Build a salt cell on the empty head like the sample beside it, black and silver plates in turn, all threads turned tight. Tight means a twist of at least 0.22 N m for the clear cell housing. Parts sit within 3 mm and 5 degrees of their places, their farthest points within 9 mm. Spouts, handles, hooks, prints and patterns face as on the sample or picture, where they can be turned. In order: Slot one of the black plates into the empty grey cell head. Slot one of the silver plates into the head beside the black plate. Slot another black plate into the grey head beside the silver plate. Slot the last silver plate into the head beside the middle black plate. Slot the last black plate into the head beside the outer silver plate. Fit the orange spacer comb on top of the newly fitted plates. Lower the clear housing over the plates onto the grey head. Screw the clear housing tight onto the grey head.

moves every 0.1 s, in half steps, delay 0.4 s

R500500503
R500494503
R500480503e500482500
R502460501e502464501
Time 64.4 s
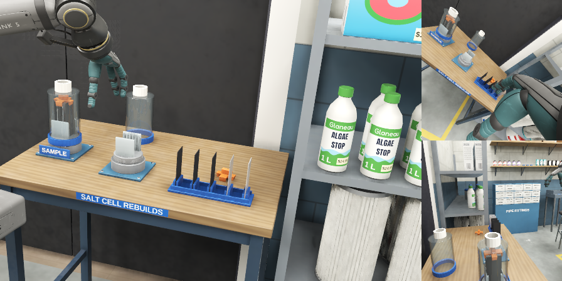C522 R454574478500600500537500593081t513490603i518589604m503590605e373551450

R502444501e502448501
R502440501e503446503
R502444504e502448501
R502450504e500450500
R500460503e497450497
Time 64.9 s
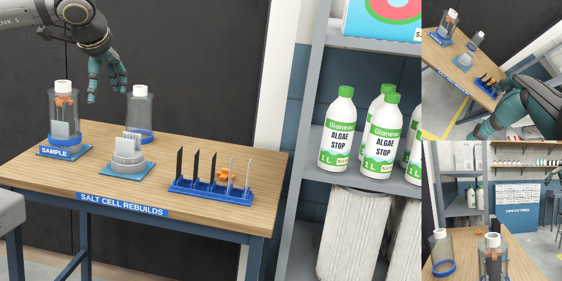C522 R454571478500600500537500593081t513490603i518589604m503590605e373549450

Re497466497
hold
hold
hold
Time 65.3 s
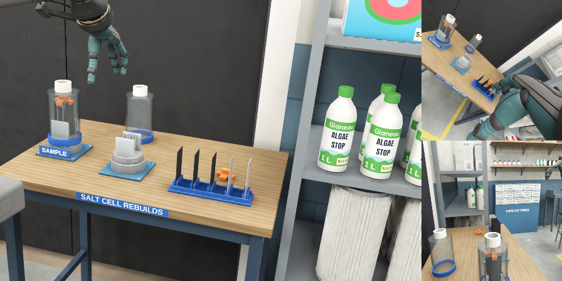C522 R454560478500600500537500593081t513490603i518589604m503590605e373537450

hold
hold
B503497501
B509490505
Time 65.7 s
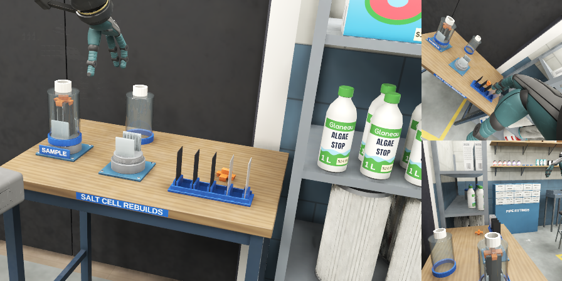C522 R454558478500600500537500593081t513490603i518589604m503590605e373535450

R505500504 B519479510
B529469515
B537460519
B542455522
B545452523
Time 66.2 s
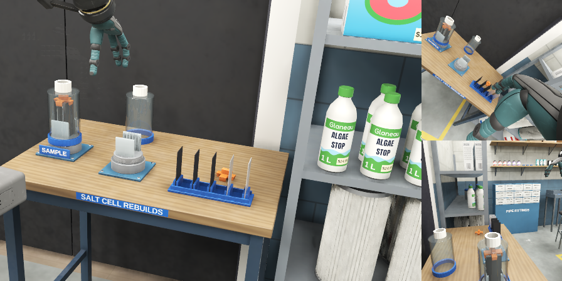C522 R456558480500600500536499593081t513490603i518589604m503590605e375535451

B546452523
B544454522
B539459520
B531467516
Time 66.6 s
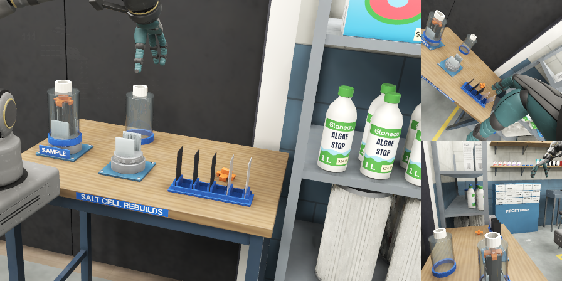C522 R476558493500600500531500595081t513490603i518589604m503590605e394535459

B522476512
B512486507
hold
hold
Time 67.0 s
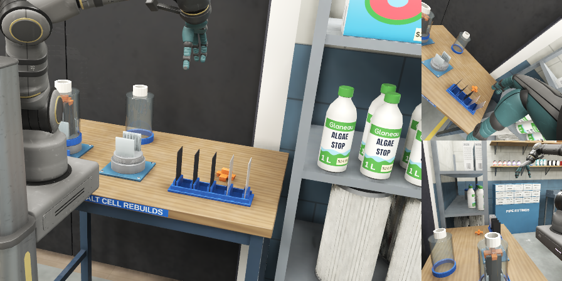C522 R498558510500600500525500597081t513490603i518589604m503590605e418535471

hold
hold
hold
hold
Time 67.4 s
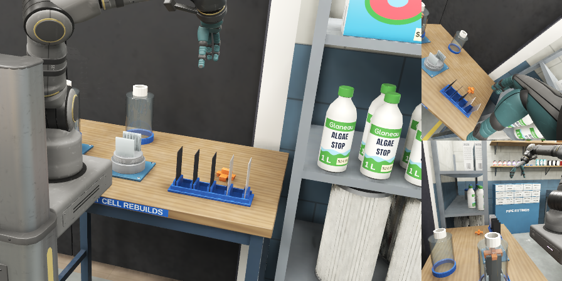C522 R504558514500600500523500597081t513490603i518589604m503590605e427535475

hold
R500506508500504500500t500505501i500495501m500494500
R498514515500512500500t500511501i500489501m500489500
R495526527500522500500i500488501m500488500
R491536535500530500500t500513500i500488500m500488500
R490544542500536500500t500512500i500489500m500488500
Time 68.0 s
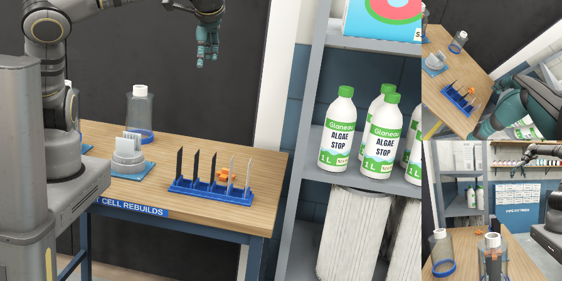C522 R503558514500600500523500597081t513490603i518589604m503590605e427535475

R489550545500540500500t500512500i500489500m500488500
R488550546500542500500t500513500i500489500m500488500
R488552546500542500500t500512500i500489500m500488500
R488550546500542500500t500510500i500487500m500488500
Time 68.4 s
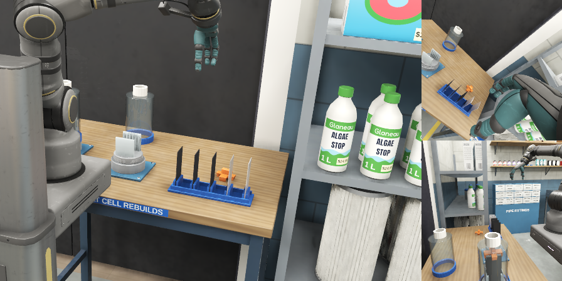C522 R502563518500600500536500593059t513503605i518574606m503576605e420534476

R488550546500542500500t500510500i500494500m500492500
R489550548500542500500t500503500i500494500m500495500
R489550548500542500500t500504500i500497500m500496500
R489552548500540500500t500501499i500497499m500499499
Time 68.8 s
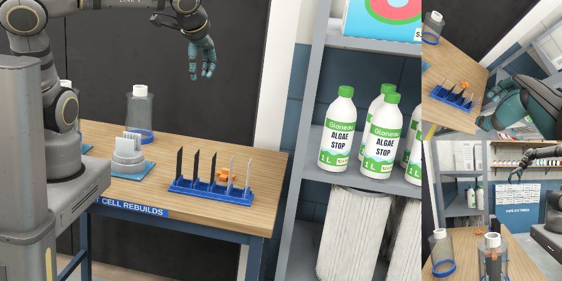C522 R500571524500600500555500583035t513516605i518563606m503563605e414532479

R488552546500540500500t501509498i500493498m500496499
R488552546500542500500t500501500i500498500m500499500
R488550546500542500500t500506499i500496499m500497500
R489550548501542499500t499498501i500503501m500501501
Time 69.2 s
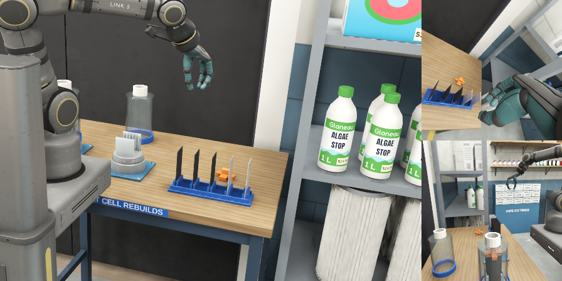C522 R498579532500600500574500567019t513523605i518554606m503554605e408531483

R489550548501542499500m500501500
R489550548501542499500t500498501
R488550546500542500500
R488550546501542501500
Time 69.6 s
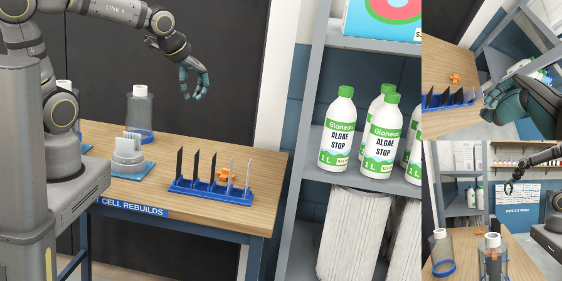C522 R496588540500600500589500547011t513527604i518550605m504552605e405529490

R489550545501542501500
R491550546501542501500
R491550546500542500500
R491552546500542500500
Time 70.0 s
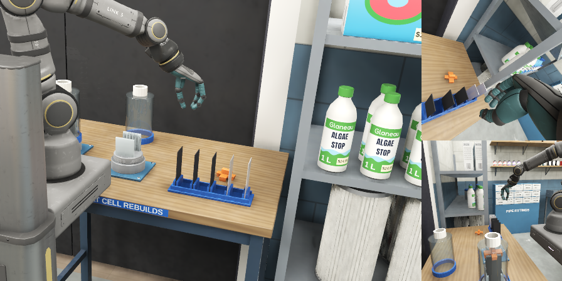C522 R494597548500600500597500523014t513526605i518553605m503553605e406527498

R489556545501542499500
R489570545501532499500
R488588543501522499500
R491602535
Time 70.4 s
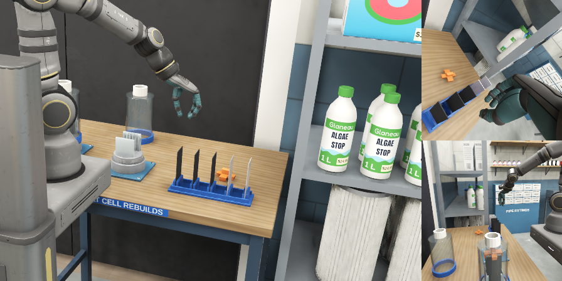C522 R492606555500600500600500499014t513526605i518553605m503553605e412526506

R493604522
R497588511
R498570504
R501554501
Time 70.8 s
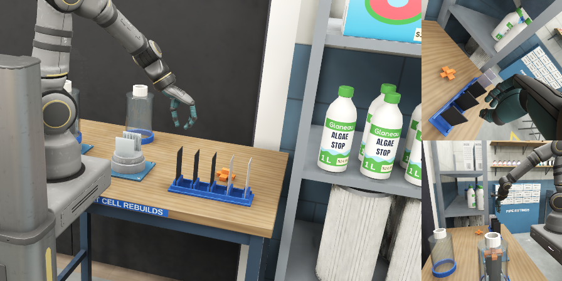C522 R490617563500600500598500479014t513526605i518553605m503553605e423527515

R500542500
R500528500
hold
hold
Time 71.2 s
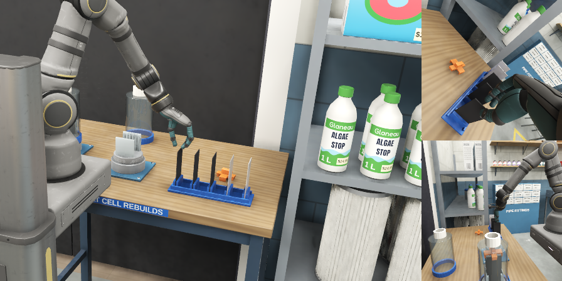C522 R489634566500600500597500477014t513526605i518553605m503553605e435531524

hold
R504500499
R506502497t500504500i500497500m500498500
Rt500506500i500494500m500495500
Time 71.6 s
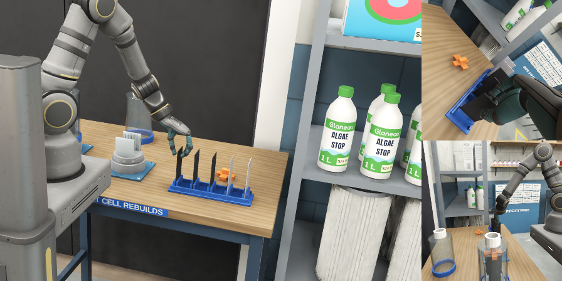C522 R489639566500600500597500477014t513526605i518553605m503553605e437532526

Rt500506500
R501500501t500506500i500494500m500495500
Rt500505500i500494500m500495500
Rt500505500i500495500m500495500
Rt500501499i500498499m500495500
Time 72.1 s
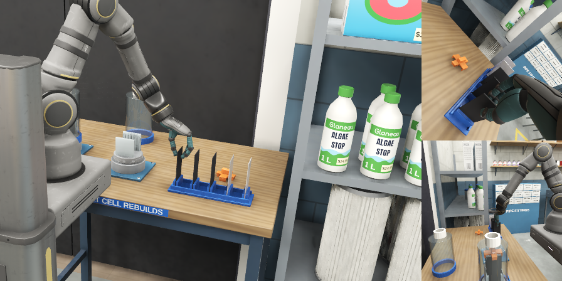C522 R490639565500600500597500477010t513529605i518551606m503551605e437532526

Rt500506498i500495498m500500499
Rt501510496i499494497m500499498
Rt501512496
R500496500i499496498
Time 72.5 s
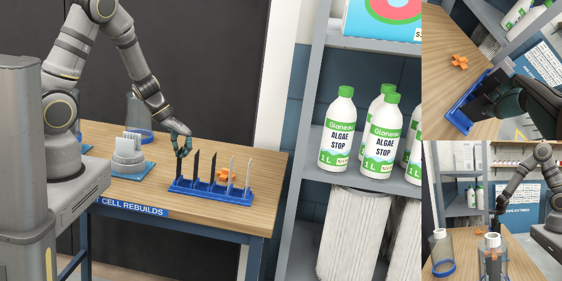C522 R490639565500600500597500477000t513533605i518545606m503546606e437532526

R500484500t501510497
R500464500i500497498
R499436501
R494412505499500499500
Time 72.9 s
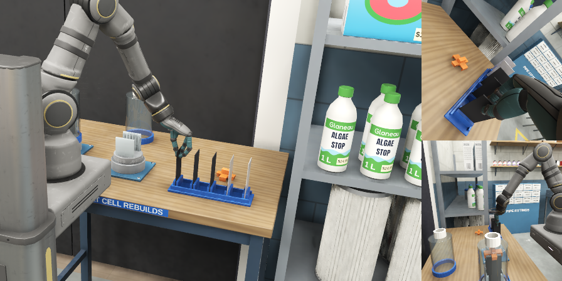C522 R490639565500600500597500477000t512533605i517543606m503545604e437532526

R477398519
R455394533499500496500
R430406551
R412420561499500496500
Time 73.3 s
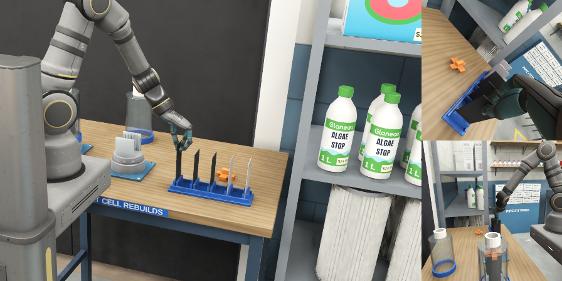C522 R489633565500600500597500477000t512533605i517543606m503545604e434531523

R401438569497500497500
R393454573497502497500
R392474574499502496500
R396492570499500496500t502511496m500498499
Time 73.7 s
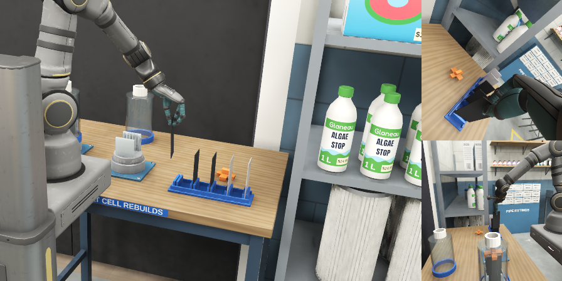C522 R481615571503600500597497477000t512533605i517542605m503545605e424527517

R415506556
R439508540499500499500
R466506523
hold
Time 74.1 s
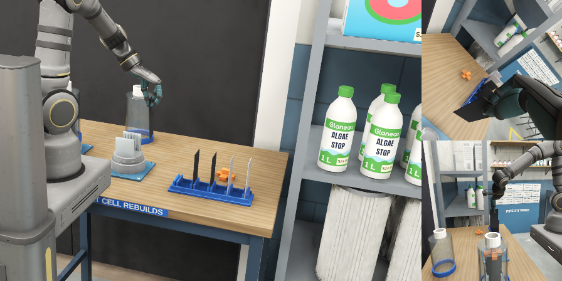C522 R463608583505600499597494476000t512533605i517542605m503546605e421527518

hold
hold
hold
hold
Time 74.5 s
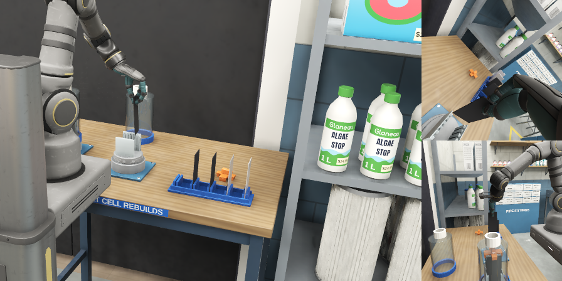C522 R452609590507600498597493476000t512533605i517542605m503545605e423529524

R503500500
R504498502
hold
R503498500
hold
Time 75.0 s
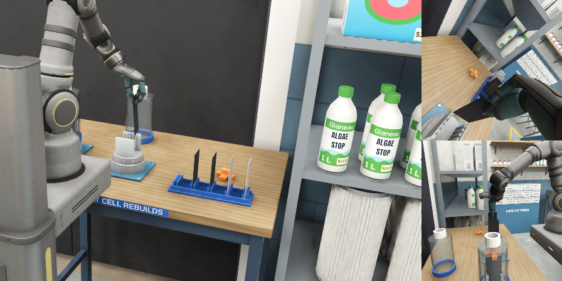C522 R453609590507600498597493476000t512533605i517542605m503545605e423529524

Rt503511497i500498499
hold
R501500501500502500500
R503502500500508503500
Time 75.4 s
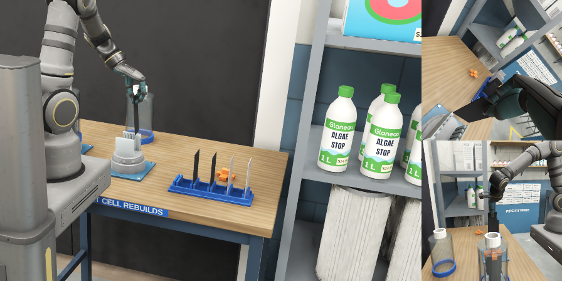C522 R453609590507600498597493476000t512533605i517542605m503545605e423529524

R503504500500516506500
R504508502501524510500e525508518
R504510502499524511500e526510520
R504514502500520508500
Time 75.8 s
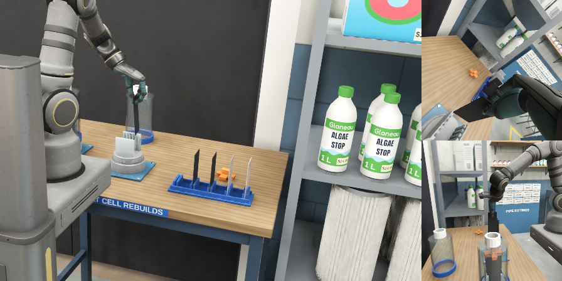C522 R453609590507600498597493476000t512533605i518542605m503546605e423529524

R503516500500512506500
R501520499
R501518499
hold
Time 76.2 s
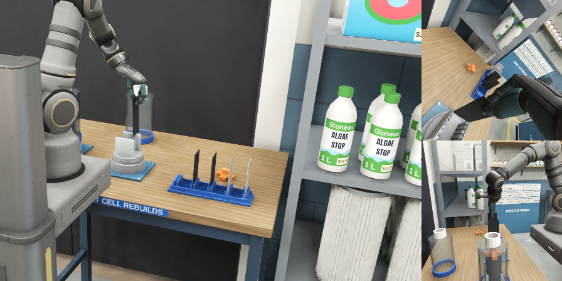C522 R453610590501600498593498464000t512533605i518542605m503546605e426530527

hold
hold
hold
R501498501
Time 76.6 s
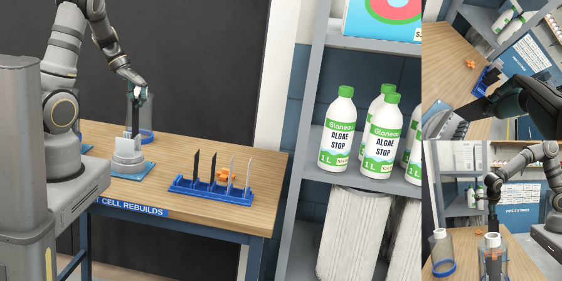C522 R453613590500600498592500460000t512533605i518542605m503546604e428531529

R501492501
R503486503
R503484500
R503486500
Rt504511496m500497499
hold
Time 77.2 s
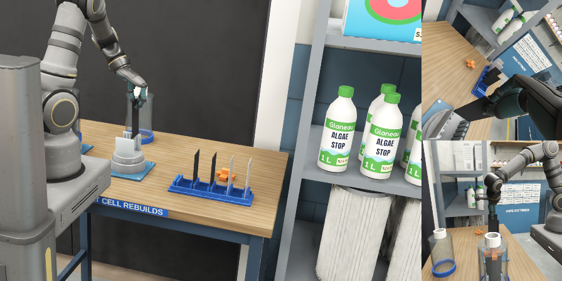C522 R453613590499600498592500460000t512533605i518543606m503546605e428531529

hold
R503502500499498501500
R503506500496496504500
R503514500496494504500
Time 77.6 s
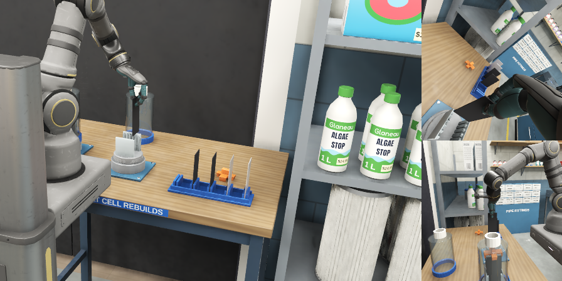C522 R453611590499600498592500460000t512533605i518543606m503546605e427530528

R503518500496496504500
R501520499
R500518500
R500512500
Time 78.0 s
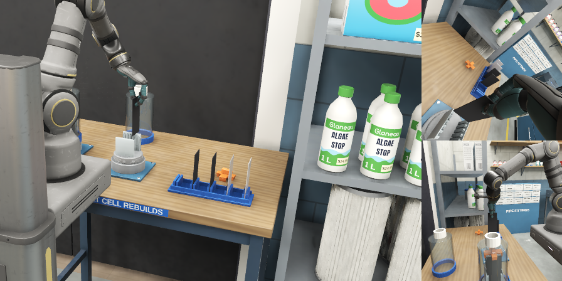C522 R454611590499600497592500461000t513534605i518543606m503545605e427530528

hold
hold
hold
R501516501t503518492i499493496m501495497
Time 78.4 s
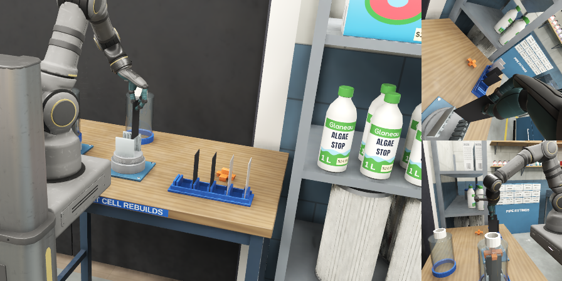C522 R454614590497600495593501463000t513534605i518543606m503545605e428531529

R501530501t505527486i499487493m501492495
R500544500t505530483i498484491m501490494
R500550500
R500552500m501490495
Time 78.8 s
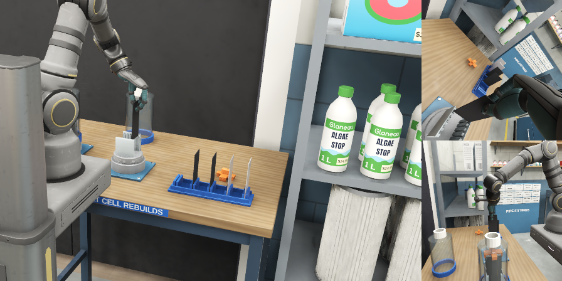C522 R454614590497600495593501463000t513534605i518543606m503545605e428531530

R500554500
R500552500
R503548500
R503536500
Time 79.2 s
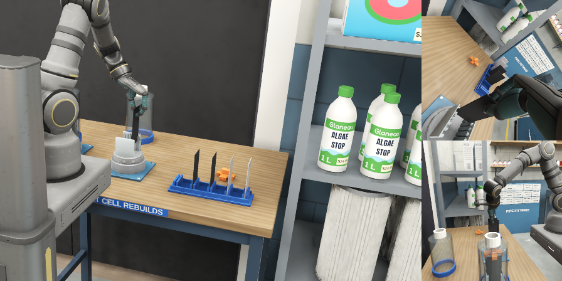C522 R454620590497600495593501463000t512536604i518543605m503546604e430532532

hold
hold
Rt504528485i497482490m499492496
hold
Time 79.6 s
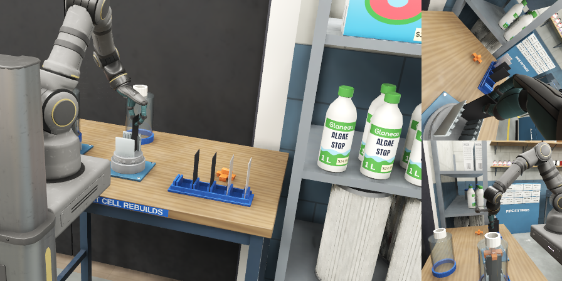C522 R453627590497600495593501463000t512535604i519543605m505545604e432534535

Rt503522490i498486494m500494498
R504508502t501508497i499495498m500498499
R503504500t501500500i501501500m501500500
R503500500t501499500i501501500m501501500
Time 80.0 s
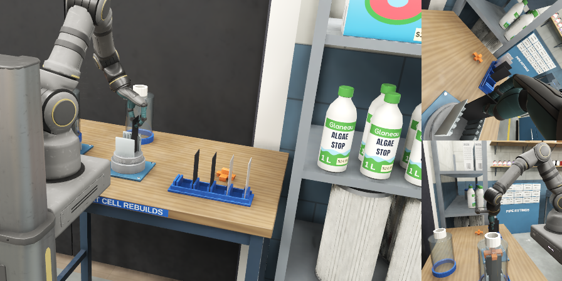C522 R453628590497600495593501463000t512535604i518542605m504545604e432535536

R503492500t501499500i501502500m501502500
R501476501t501499500i501503500m501503500
R503458500t501495499i501507500m500506500
R510432496t501494499i500507500m499505501
R527416488500498500500i499506500
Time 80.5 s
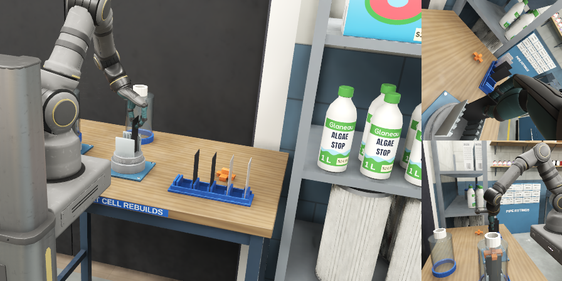C522 R453628590497600495593501463000t511532605i518544605m505546604e432535536

R561434472501496499500t500497500
R595468456501494499500m499501500
R619498446501494499500
R627506443501494499500
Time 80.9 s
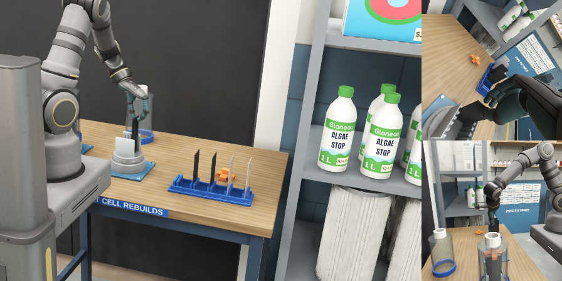C522 R454620590497600495593501463011t512528604i519550605m505551605e430533533

R629508442503492497500
R629508442503492497500
R629508442503492497500
R629508442503492497500e536506486
